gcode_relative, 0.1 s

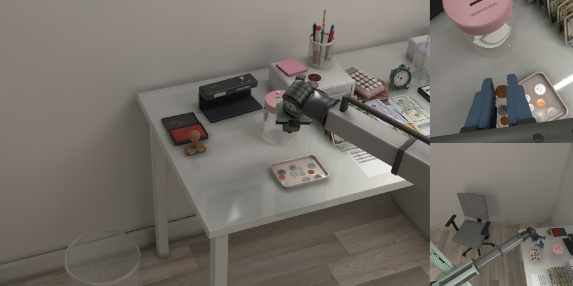R 407 883 143, 50 22 -84, 40 -92 0, 18. Camera -1183 415 1353, 72 32 -61, 41 -91 1

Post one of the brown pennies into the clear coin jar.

G91 G1 X6.2 Y3.8 Z5.0 A1.6 B-2.7 C2.1 S15.2
